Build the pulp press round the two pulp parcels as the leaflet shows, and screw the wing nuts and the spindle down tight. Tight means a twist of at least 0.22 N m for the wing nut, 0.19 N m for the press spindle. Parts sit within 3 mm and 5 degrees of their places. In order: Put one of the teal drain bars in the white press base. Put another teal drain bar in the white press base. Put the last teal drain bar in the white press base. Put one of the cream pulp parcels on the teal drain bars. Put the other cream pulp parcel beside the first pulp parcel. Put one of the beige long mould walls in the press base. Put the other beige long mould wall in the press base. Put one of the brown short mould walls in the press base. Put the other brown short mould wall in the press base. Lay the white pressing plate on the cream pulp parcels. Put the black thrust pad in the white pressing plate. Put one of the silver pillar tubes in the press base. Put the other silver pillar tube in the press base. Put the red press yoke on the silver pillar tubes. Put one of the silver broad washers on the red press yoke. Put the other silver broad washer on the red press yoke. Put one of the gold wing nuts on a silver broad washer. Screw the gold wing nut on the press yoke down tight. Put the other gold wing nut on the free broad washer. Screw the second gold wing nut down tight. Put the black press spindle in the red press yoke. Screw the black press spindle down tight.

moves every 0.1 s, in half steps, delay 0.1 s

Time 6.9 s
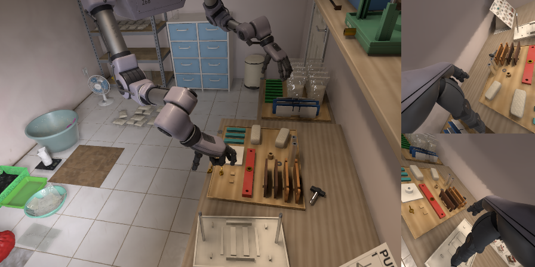C537 R504643405500600500598500522096t515488623i526605624m505606625r489540566l473537560e436598462 L574635539500600500432500573096t515512623i526395624m505394625r484394622l460398603e512586625

R500500500500500500500 B469474590
B470475587
B469475588
B470475585
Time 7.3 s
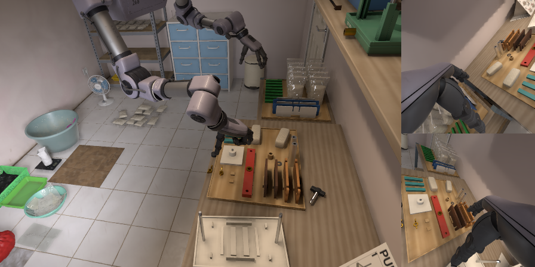C537 R520643425500600500588500547096t515488623i526605624m505606625r489540566l473537560e440598463 L553635573500600500415500553096t515512623i526395624m505394625r484394622l460398603e471586640

B471476583
B472476582
B472477579
B472477578
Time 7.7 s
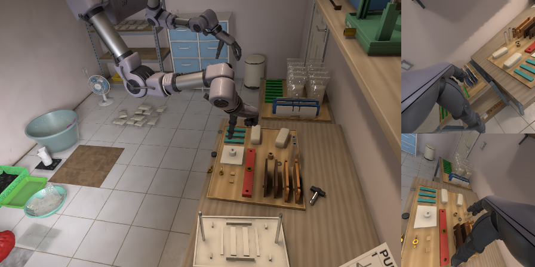C537 R529643448500600500574500567096t515488623i526605624m505606625r489540566l473537560e442598465 L525635600500600500405500530096t515512623i526395624m505394625r484394622l460398603e429586644

B474479573
B475480573
B476481568
B477482565
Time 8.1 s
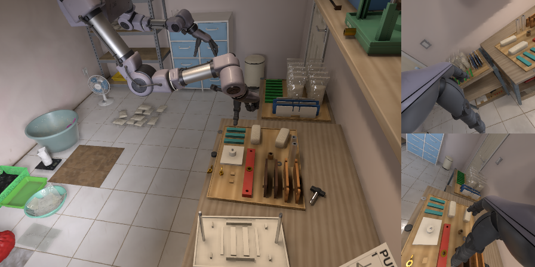C537 R533643470500600500557500582096t515488623i526605624m505606625r489540566l473537560e444598467 L495635617500600500400500508096t515512623i526395624m505394625r484394622l460398603e392586639

B478483561
B480484556
B482485552
B483487548
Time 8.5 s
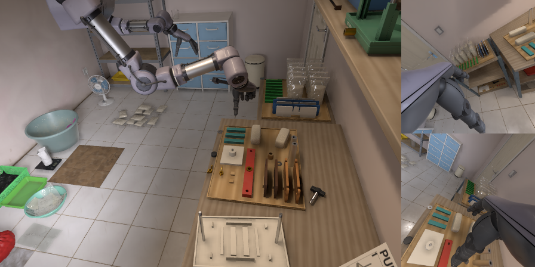C537 R533643488500600500542500591096t515488623i526605624m505606625r489540566l473537560e446598469 L469635626500600500400500490096t515512623i526395624m505394625r484394622l460398603e363586628

B484489542
B486490537
B488491532
B490492528
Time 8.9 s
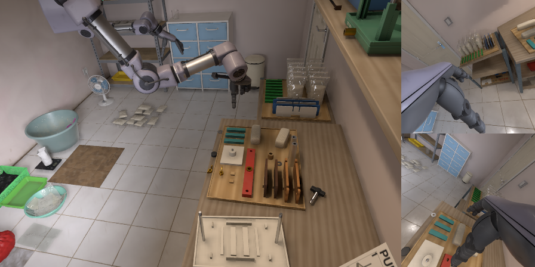C537 R530643501500600500529500596096t515488623i526605624m505606625r489540566l473537560e446598471 L448635629500600500403500477096t515512623i526395624m505394625r484394622l460398603e343586618

B492494522
B494496517
B496497511
B498498505
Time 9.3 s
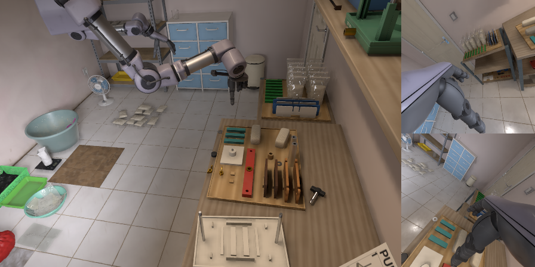C537 R528643508500600500523500597096t515488623i526605624m505606625r489540566l473537560e447598472 L438635630500600500404500471096t515512623i526395624m505394625r484394622l460398603e334586611

hold
hold
L502496500
Rt500503501i500497501m500496500 L510484504501500496500
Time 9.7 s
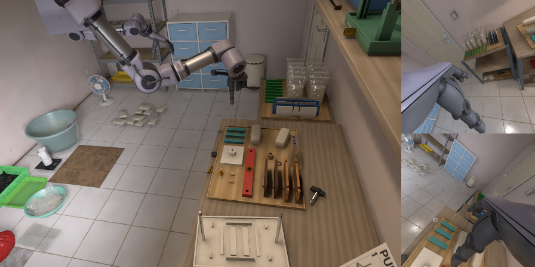C537 R528643508500600500522500598096t515488623i526605624m505606625r489540566l473537560e447598472 L437635630500600500405500470096t515512623i526395624m505394625r484394622l460398603e332586610

Rt500507501i499493501m500493500 L521466508501500492500
Rt500510501i499490501m500490500 L536442514504500487500
Rt500511501i499490500m500489500 L546424518505500485500
Rt500511500i499490500m500489500 L554412519505500481500
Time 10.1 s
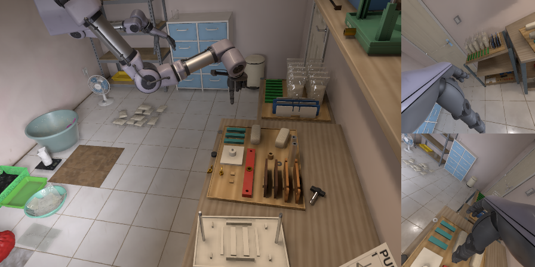C537 R528643508500600500522500598089t515494624i525598626m505600625r489540566l473537560e447598472 L441628631505600501405506470096t515512623i526395624m505394625r484394622l460398603e334584615

Rt500511500i499490500m500489500 L555408522508500479500
Rt500511500i499489500m500489500 L557406520508500479500
Rt500511500i499490500m500489500 L559404522506500479500
Rt500511500i499490500m500489500 L559404522506500479500
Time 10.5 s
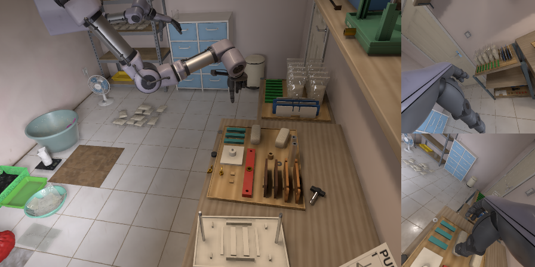C537 R528643508500600500522500598063t515508625i524585626m505586625r489540566l473537560e447598472 L453609636520598507407521470096t515512623i526395624m505394625r484394622l460398603e339577627

Rt500510500i499489500m500489500 L557408522505500481500
Rt500509500i500495500m500495500 L554414517505500481500
Rt500502500i499495500m500495500 L548420516507500483500
Rt500503500i500497500m500497500 L536442512504500487500
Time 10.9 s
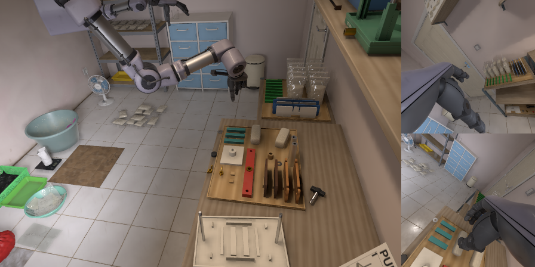C537 R528643508500600500522500598038t515520625i523573626m505573625r489540566l473537560e447598472 L466589641534594510411535472096t515512623i526395624m505394625r484394622l460398603e348573635

Rt500503499i500496499 L525460508504500490500
Rt501516497i499491498m500493498r500500498l500500498 L511480506
Rt500502500i500499500m500499500r500500499l500501500 L504494503
Rt500506499i500497500m500496499l500500499 L500500500500500498500
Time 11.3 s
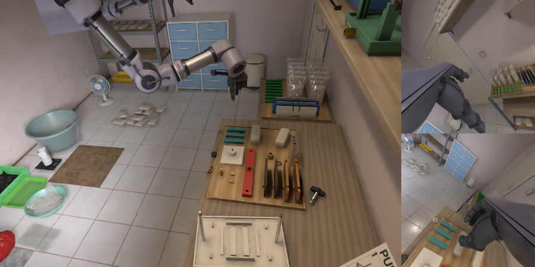C537 R528643508500600500522500598028t515525624i522568625m505569625r489540566l473537559e447598472 L472579643540591513413542473096t515512623i526395624m505394625r484394622l460398603e355575635

Rt499493501i500504501m500503501r500500501l500500501
L500500500
hold
R500506500 L500506500
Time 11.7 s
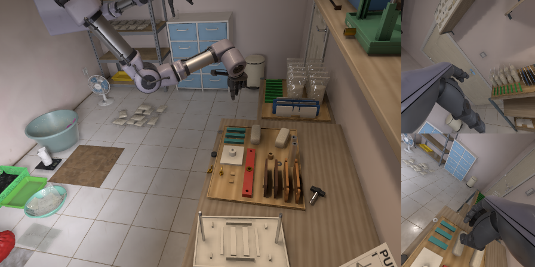C537 R528643508500600500522500598028t515526624i522569625m505569625r489540566l473538559e447598472 L472579643541590513414543473096t515512623i526395624m505394625r484394622l460398603e354575635

R500516500e500516500 L500516500e500516500
R500528500e500530500 L500528500e502528502
R500536500e500540500 L500538500e502538502
R500544500e500542500 L500546500e501546496
